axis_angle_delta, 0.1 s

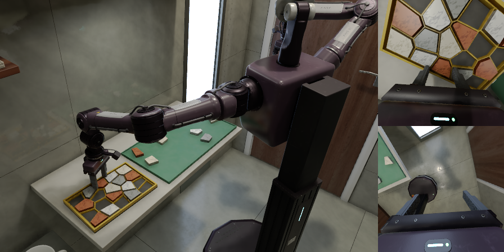R 355 -365 313, 0 0 -100, 0 -100 0, 110. L 344 628 32, 0 0 -100, -62 78 0, 58. Base. Camera -572 862 908, 67 -48 -56, -56 -82 3

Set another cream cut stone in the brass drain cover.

right rotation: 0.75 -0.65 0.04 0.1
left position: 0.0 0.0 0.0
base: 0.0 0.0 0.0
